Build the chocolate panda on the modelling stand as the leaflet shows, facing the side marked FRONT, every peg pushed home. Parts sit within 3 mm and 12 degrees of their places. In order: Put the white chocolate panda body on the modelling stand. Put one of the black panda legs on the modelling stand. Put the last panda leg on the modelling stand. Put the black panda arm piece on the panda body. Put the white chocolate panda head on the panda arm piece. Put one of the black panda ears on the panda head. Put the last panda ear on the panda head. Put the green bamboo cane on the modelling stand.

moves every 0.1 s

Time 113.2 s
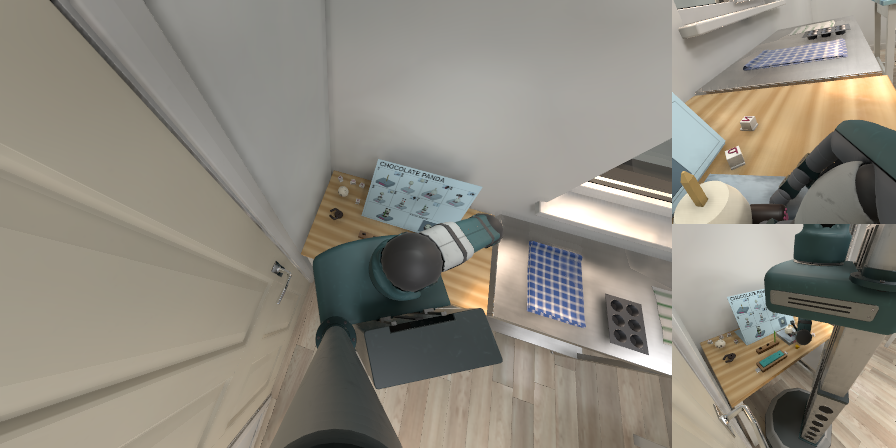C569 R587746305527562574591509459004t515533625i516560625m507544564e603651303

hold
R500501503500499500500t501508498i500494498
R500501503t501505499i500496499m500500501
Rm500499502
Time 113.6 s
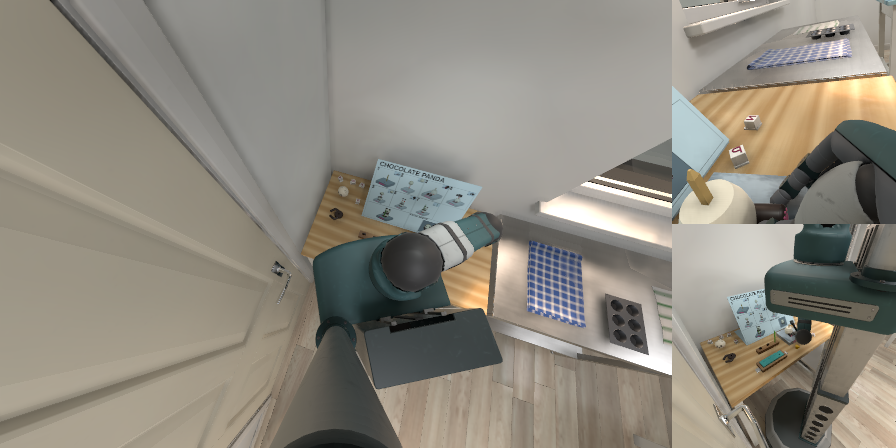C569 R587746306526562574592509461005t515533625i516561625m507545563e603651304

Rt501507498i501495498
Ri501494499
Rt500508497i501493498
Rt500506498i500494498m500500499
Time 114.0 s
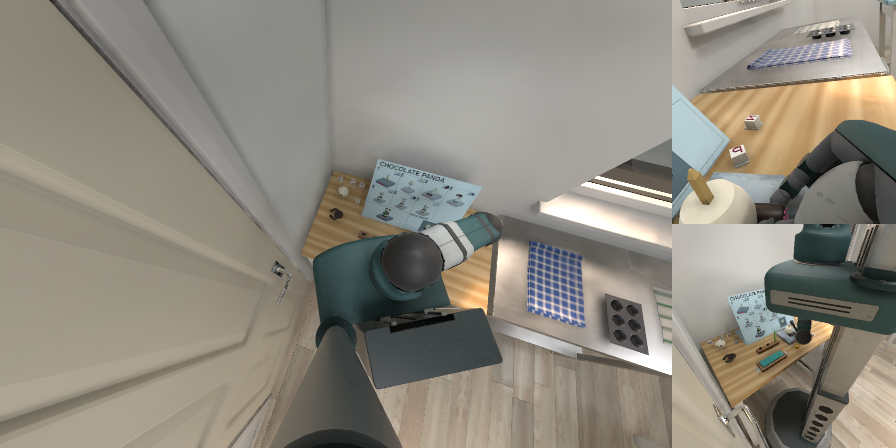C569 R587746306526562574592509461004t516533624i516561625m507544565e603651304

Rt500502499i500498499
Rt500499500i500501500m500501500
Rt500499500i500502500m500500501
R500500501
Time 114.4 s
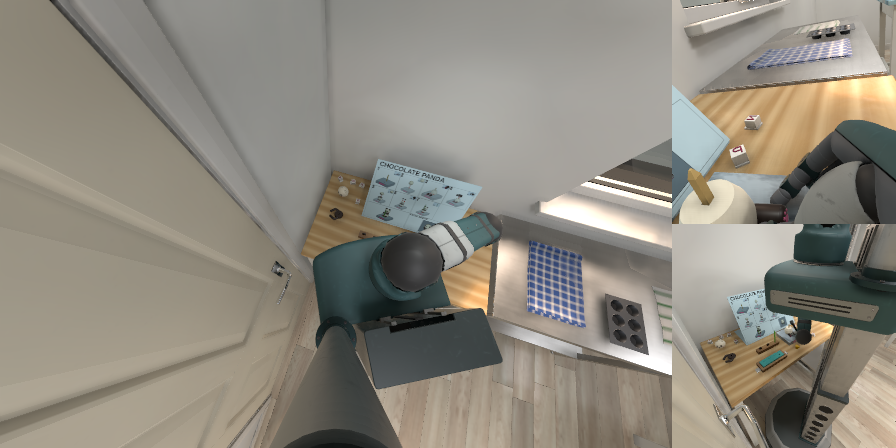C569 R587746307526562574592509461006t515532624i516561625m507545565e603651304

R501499501
R501496500
R499490497500501500500
R496485494500502500500
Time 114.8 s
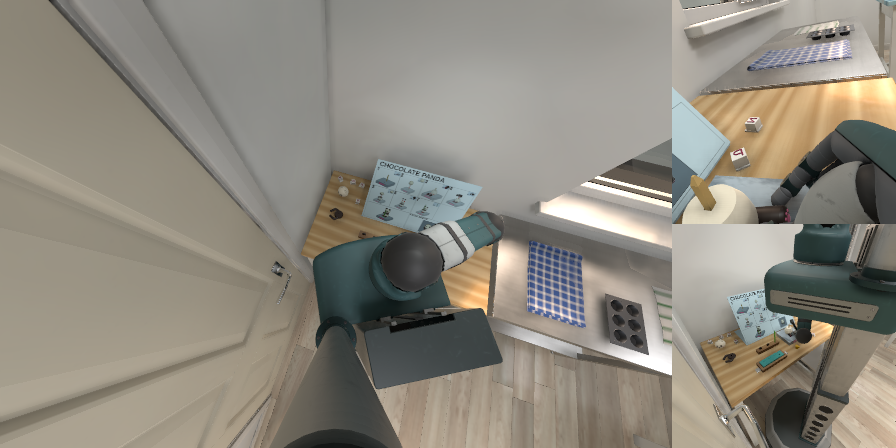C569 R587744306526562574591509460007t515532624i516563625m507544565e604649304

R494484492500503500500t501498500i500499500m500500501
R494486491500503500500t500499500m500499503
R496492494m499499505
Ri499500500m499500504
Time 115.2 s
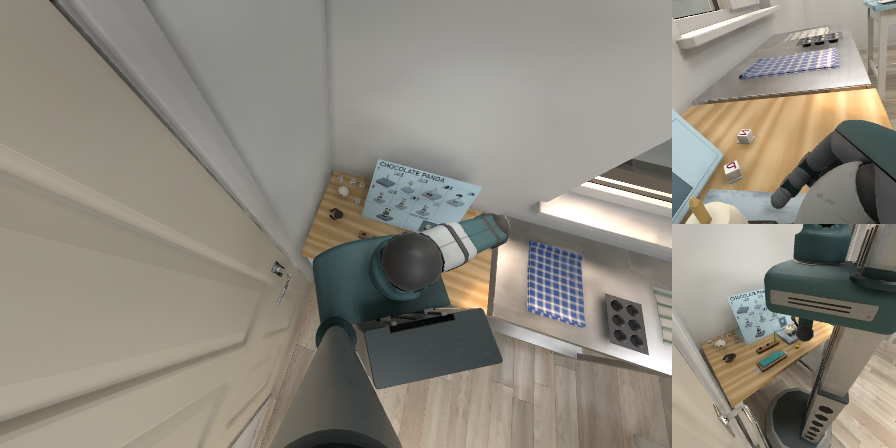C569 R585738303528563573590509457007t515530624i516562625m507543568e606648302

Rm499501504
Rm500501503
Rt500494500i500507500
Rt500482500i500519500m500500502
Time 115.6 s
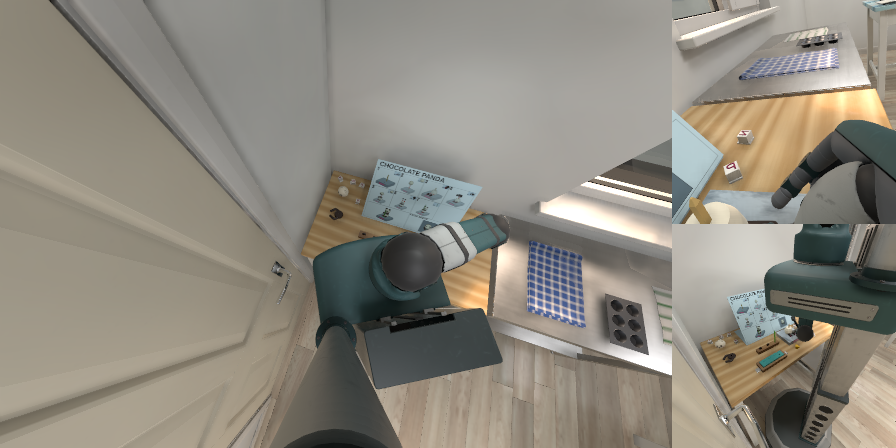C569 R585738303529563573590509457008t515530624i515563625m506544572e606648301

Rt500481500i500520500m500500502
hold
Rt500493500
hold
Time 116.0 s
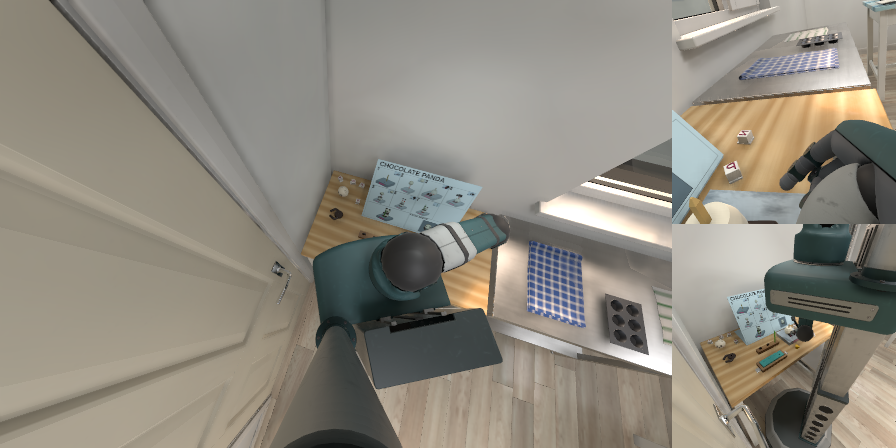C569 R585738303529563573590509457037t515511624i515583625m506544574e606648301

R500499500
hold
R500500500
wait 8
R500499500
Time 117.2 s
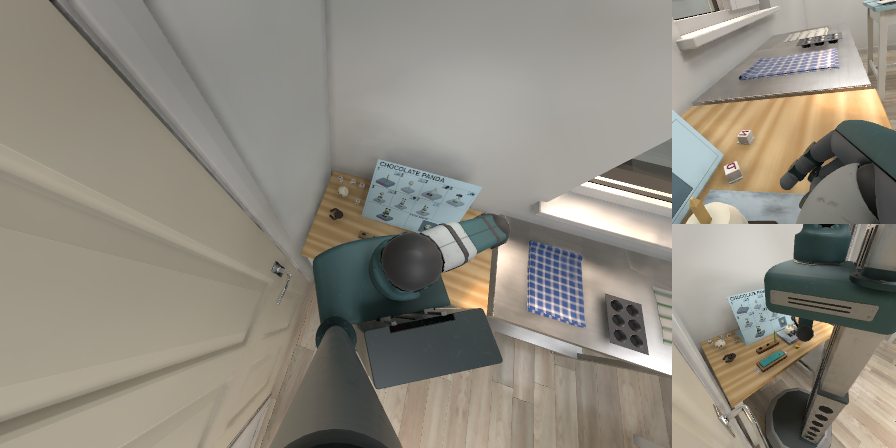C569 R585738303529563573590509457039t515510625i515583625m506544574e606648301

hold
hold
R499501501500499500500
R497504506495494499500
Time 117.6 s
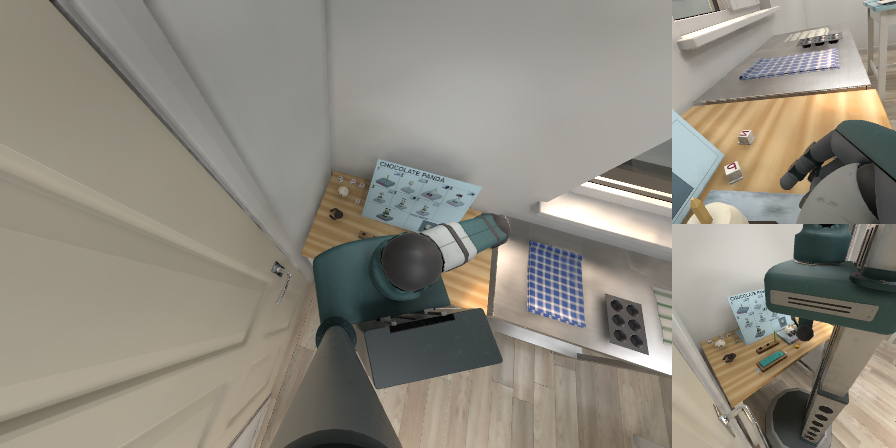C569 R584738303528563573590509458039t515510625i515583625m506544574e606648302

R496508510491489499500
R497511510492490499500
R499513508496494499500
R500512504499497500500
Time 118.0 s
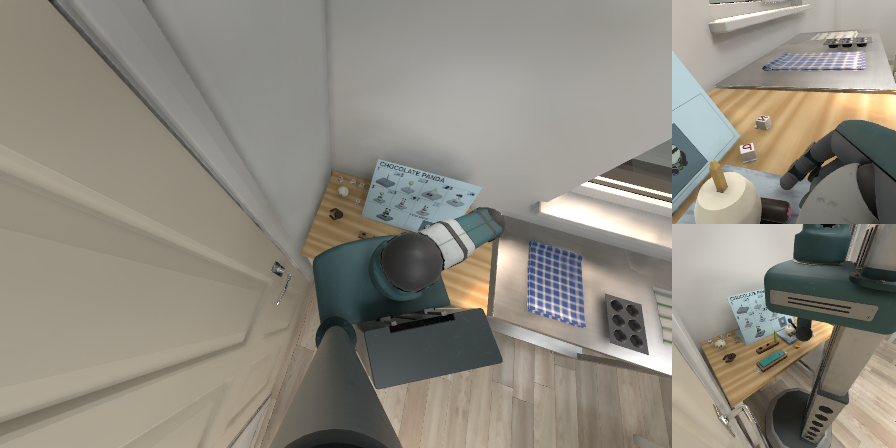C569 R583742306520569569595504469039t515510625i515583625m506544574e603648306

R500511501
hold
R500502500
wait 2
Rt500504500i500497501
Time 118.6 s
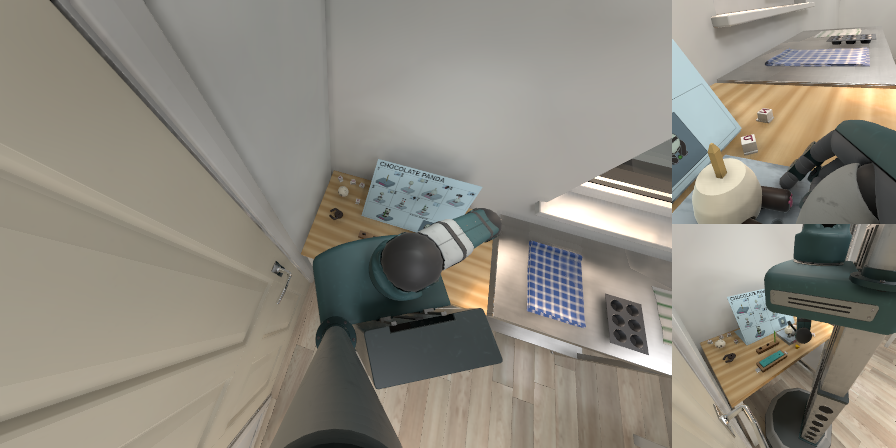C569 R583746307519569569595503470039t515510625i516583625m506544574e603650306

Rt500508499i500494500m500499498
Rm500500497
Rt500505500i500494500m500500497
Rt500504500i500495500m500500497
